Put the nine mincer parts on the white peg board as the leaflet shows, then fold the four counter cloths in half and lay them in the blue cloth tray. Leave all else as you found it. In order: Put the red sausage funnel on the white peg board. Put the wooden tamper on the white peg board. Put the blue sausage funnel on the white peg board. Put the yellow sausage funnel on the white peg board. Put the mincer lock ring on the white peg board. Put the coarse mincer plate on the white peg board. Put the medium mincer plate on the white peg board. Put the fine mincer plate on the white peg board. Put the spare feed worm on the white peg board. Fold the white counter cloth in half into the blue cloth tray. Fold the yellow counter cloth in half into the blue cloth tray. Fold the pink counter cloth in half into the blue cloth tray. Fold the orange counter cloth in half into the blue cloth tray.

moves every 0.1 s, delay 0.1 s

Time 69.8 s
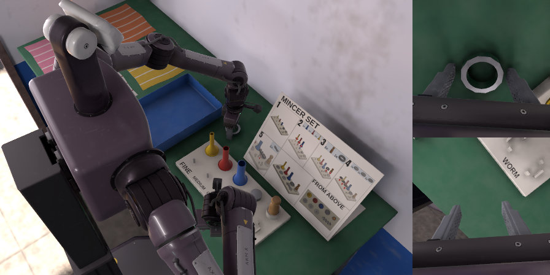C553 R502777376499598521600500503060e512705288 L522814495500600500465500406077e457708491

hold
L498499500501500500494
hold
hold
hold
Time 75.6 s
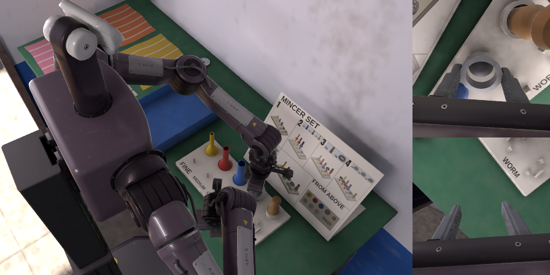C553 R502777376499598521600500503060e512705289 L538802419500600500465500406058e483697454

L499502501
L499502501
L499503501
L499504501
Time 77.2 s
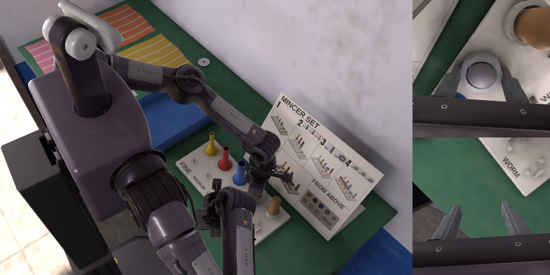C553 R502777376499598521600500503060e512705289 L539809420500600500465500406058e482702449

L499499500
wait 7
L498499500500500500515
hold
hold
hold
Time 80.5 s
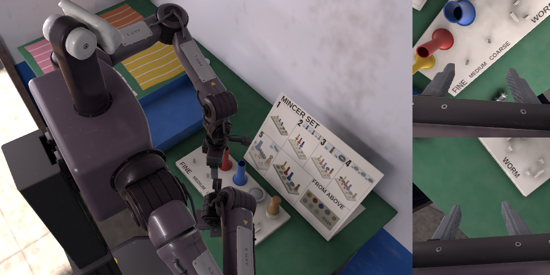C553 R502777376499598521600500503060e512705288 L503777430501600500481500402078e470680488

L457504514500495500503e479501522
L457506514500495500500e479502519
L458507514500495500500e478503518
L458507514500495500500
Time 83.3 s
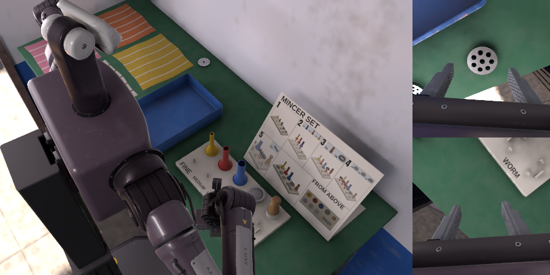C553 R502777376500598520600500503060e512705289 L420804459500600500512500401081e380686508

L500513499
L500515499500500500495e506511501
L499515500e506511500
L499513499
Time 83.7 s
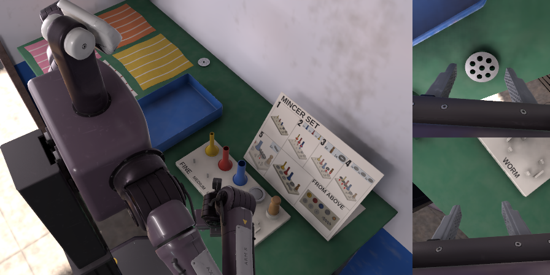C553 R502777376499598520600500503060e512705289 L420811458500600500512500401072e384691509

L500510500
L499506500
L499502499
hold
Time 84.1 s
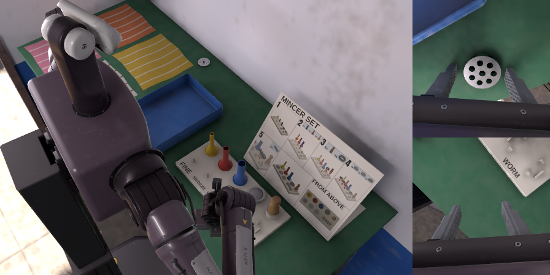C553 R502777376499598520600500503060e512705288 L420814459500600500512500401072e386694509

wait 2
L500500500
L500500500500500499493
hold
L499500499500500500500
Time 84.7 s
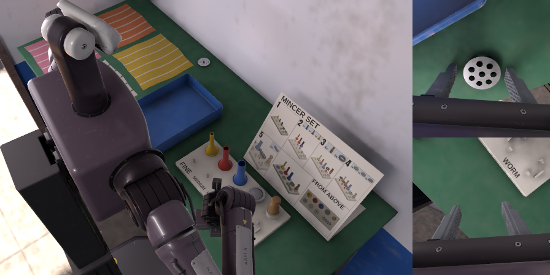C553 R502777376499598520600500503060e512705288 L420815459500600500512500401072e386694509

L499500499
hold
L499499499500500500493
hold
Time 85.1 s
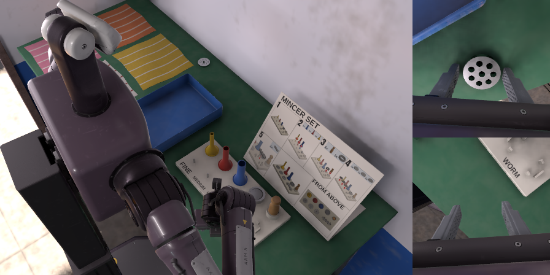C553 R502777376500598520600500503060e512705288 L420815458500600500512500401065e386694509

L499500500500500500493
hold
L499500500500500500493
hold
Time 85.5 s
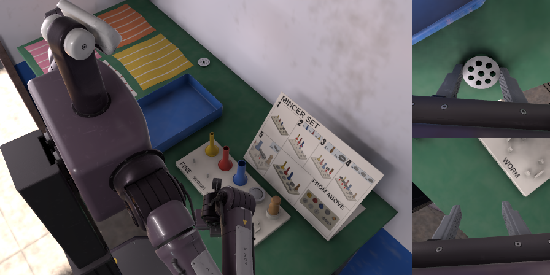C553 R502777376499598521600500503060e512705288 L420815458500600500512500401054e386694509

hold
L499500500500500500504
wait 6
L501492499
L502483498
L502475497
L504469496
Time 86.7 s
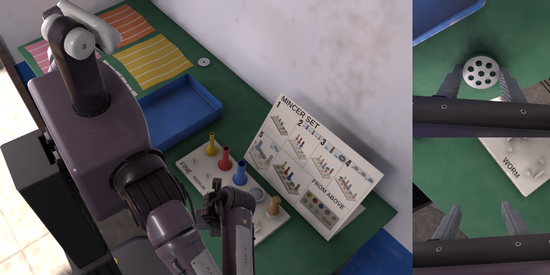C553 R502777376499598520600500503060e512705289 L420811458500600500512500401054e385692509

L513466493500499500500
L522469490500497500500
L532481488501495500500
L539492485501494501500
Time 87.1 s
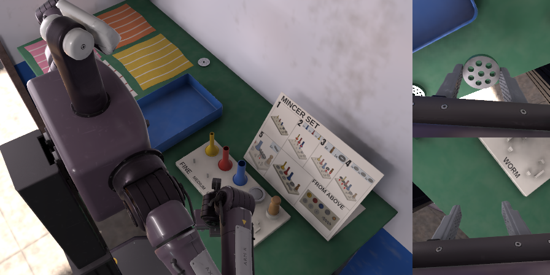C553 R502777376500598520600500503060e512705289 L426797456501600500514500401054e383688509

L542497484500493501500e568530506
L542498484500493500500e564523499
L542498484500494500500
L541497483500494500500
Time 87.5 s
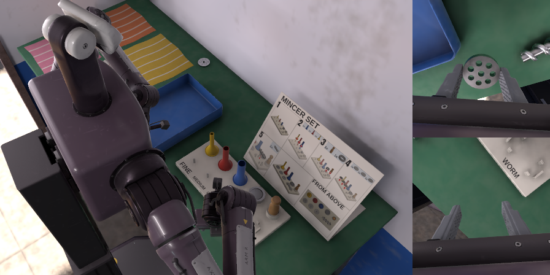C553 R503777376499598520600500503060e512705289 L445795450500600500524500403054e410700512

L541497483500493500500
L541497484500493500500e550504486
L541498484500493499500e549497485
L541498483500493499500e547492483
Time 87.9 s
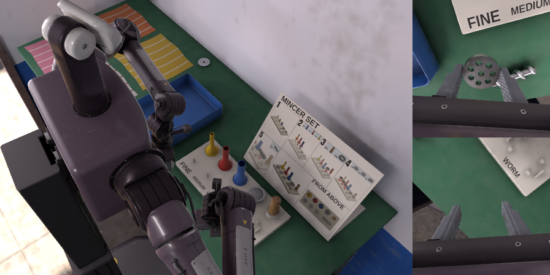C553 R502777376500598520600500503060e512705288 L463794442499600500533500406054e433706506

L540498482500493500500e544492480
L540498482500493500500e537496479
L539499481500493499500e531500478
L539499482500493499500e525507476
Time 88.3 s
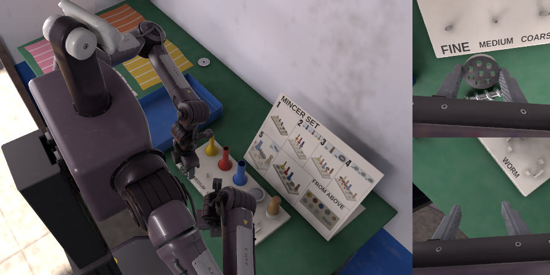C553 R502777376499598521600500503060e512705288 L482794435499600500543501410054e452703498

L540499482500493499500e519514475
L538501482500493500500e518513474
L532507485500495500500e521502475
L526512489500497499500e518496480
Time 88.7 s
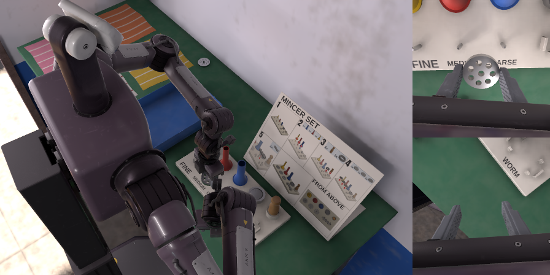C553 R502777376499598521600500503060e512705288 L500794427499600500553501415054e463708486

L517514494e510500486
L508514498e504504492
L503509500
hold
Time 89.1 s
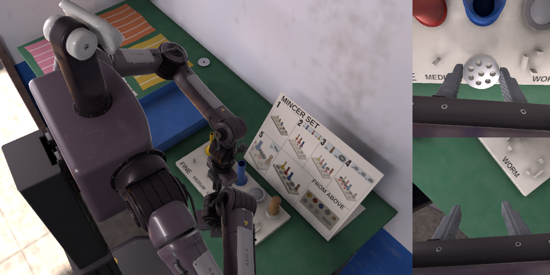C553 R502777375499598521600500503060e512705288 L509800423500600501555500417054e468708480

hold
hold
hold
L498500500
L498501500
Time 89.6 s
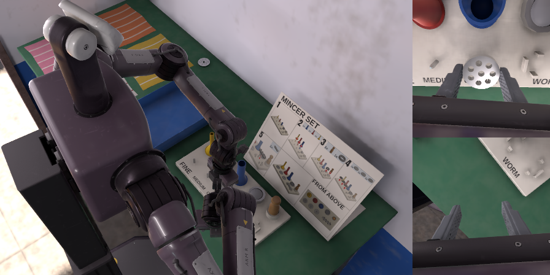C553 R502777376499598521600500503060e512705288 L509801423500600501555500417054e468708479

L498503500
L499504500
L499504500
L498504501
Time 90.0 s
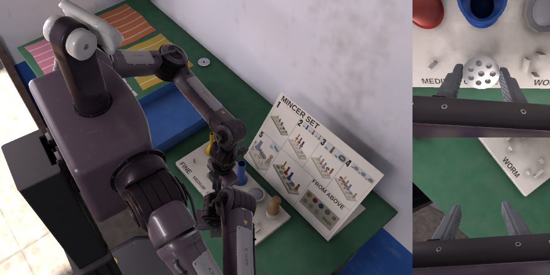C553 R502777376499598521600500503060e512705288 L509803423500600500555500417054e468709479

L498504501
L499504500
L499505500
L499505500
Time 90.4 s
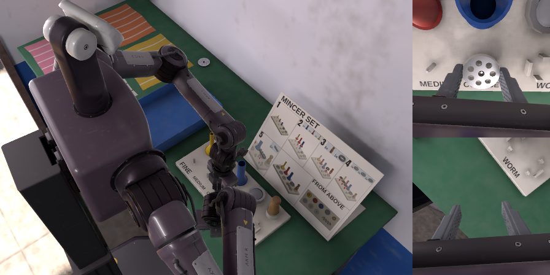C553 R502777376499598521600500503060e512705288 L509805423500600500555500417054e468710478

L499504500
L498504500
L498505500
L499505500
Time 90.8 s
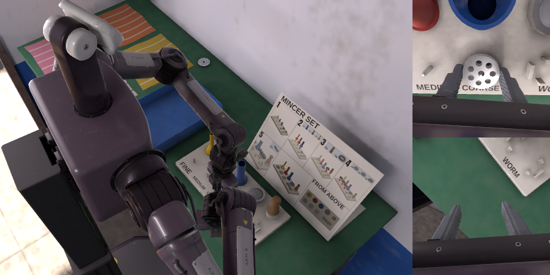C553 R502777376499598521600500503060e512705288 L509807423500600501555500417054e467711478

L499504501
L499502501
L499501500
L499501500
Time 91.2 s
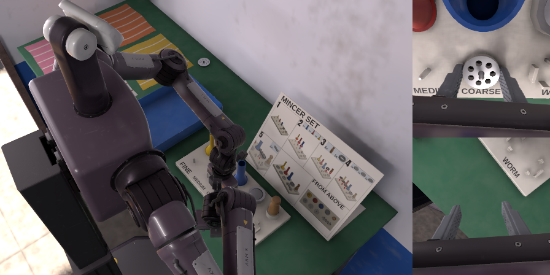C553 R502777376499598521600500503060e512705288 L509809423500600500555500417054e467712477

hold
hold
L499499500
hold
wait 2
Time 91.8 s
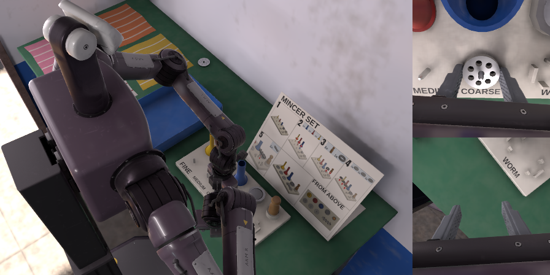C553 R502777376499598521600500503060e512705288 L509809423500600500555500417054e467712477

hold
L499500501500500500513
hold
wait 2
L498499500
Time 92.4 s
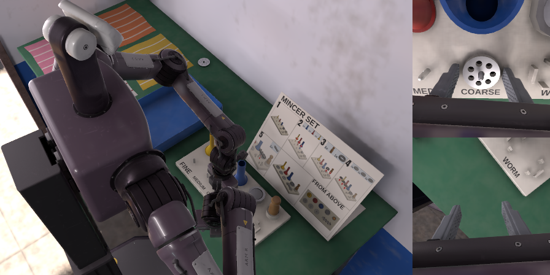C553 R502777376499598521600500503060e512705288 L509810423500600500555500417067e467712477

hold
hold
hold
L498492500
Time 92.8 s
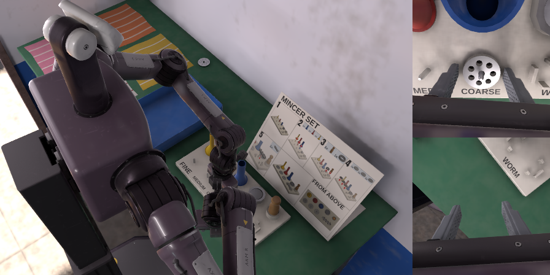C553 R502777376499598521600500503060e512705288 L509810423500600500555500417067e467712477

L498484500
L498476500499499500500
L495471501499500500503
L486470506
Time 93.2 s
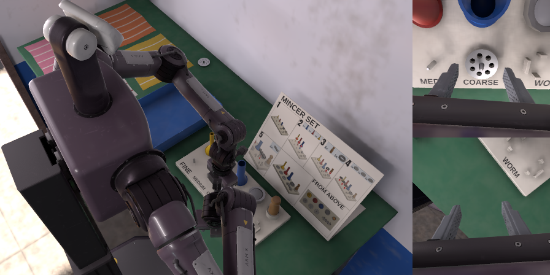C553 R502777376499598521600500503060e512705288 L509801423500600500556500417067e467710479

L475473512500501500500e484501520
L467484519500502500500e473510523
L462495522500502501500
L460499524500502501500
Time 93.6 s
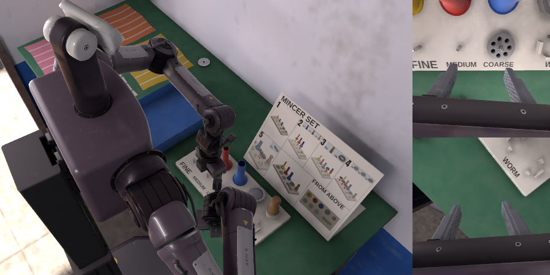C553 R502777376499598521600500503060e512705288 L498792429501600500554499416070e460710488

L461500524500502500500e475487527
L461500523500502500500e479476527
L461499522500502500503e474480525
L461499523500503500500
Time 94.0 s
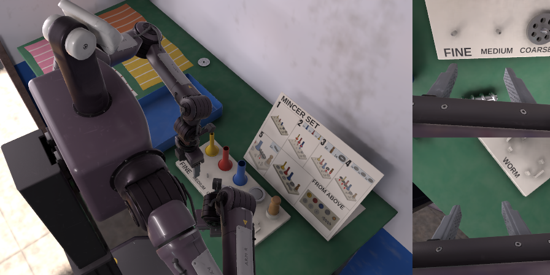C553 R502777376499598521600500503060e512705288 L480792440500600500551500414070e448705500

L460500523500503501504
L460500523500502501500
L461499523500502500500
L461499523500502500500
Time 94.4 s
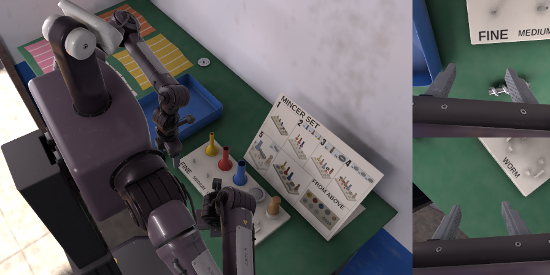C553 R502777376499598521600500503060e512705288 L463792450500600500548500412074e430700509

L461500523500502500500
L461500523500502500500
L462499523500502500503
L461499523500502500500
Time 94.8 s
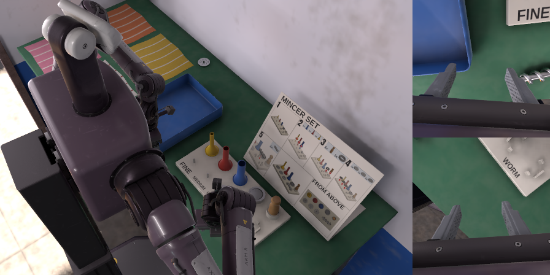C553 R502777376499598521600500503060e512705288 L446792460500600500545500411074e405694513

L461499522500503500504
L461499522
L462499523500502500505
L462499522500503500500
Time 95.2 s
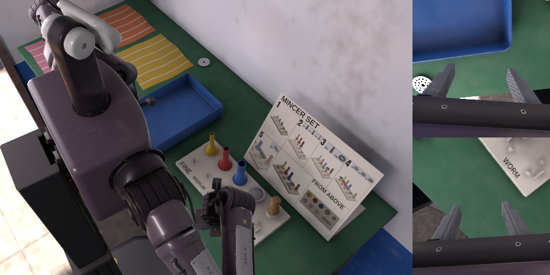C553 R502777376500598521600500503060e512705288 L429791470500600499542499409079e379682508

L461500522e459473471
L462500523501502500500e465475470
L463501522501503500500e472477472
L463508520500502500500
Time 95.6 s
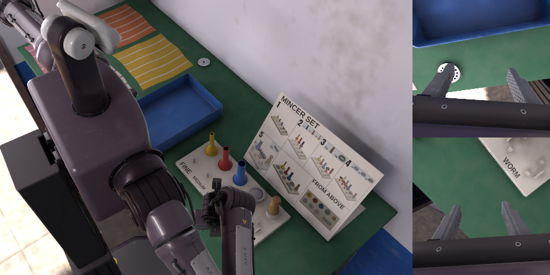C553 R502777376500598520600500503060e512705289 L412792480500600500539500408079e361670495

L465516519
L471520516
L477521511
L483518508
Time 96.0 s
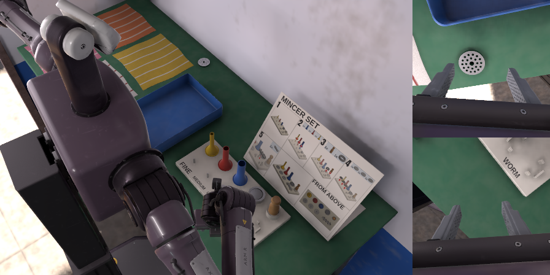C553 R502777376499598520600500503060e512705289 L398799488500600499538499407079e356665490

L487513505
L493506502
hold
hold
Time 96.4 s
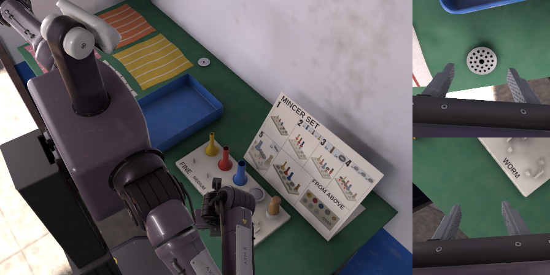C553 R502777376500598520600500503060e512705289 L393804490500600500538500407079e358667492

hold
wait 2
L501500499
L501500498
hold
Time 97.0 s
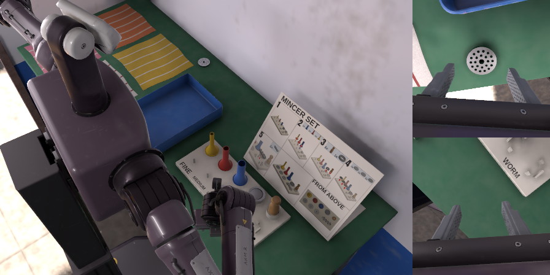C553 R502777376500598520600500503060e512705289 L394804490500600500538500407079e358667492

hold
hold
L500503499500501500500
L500507499500501500497
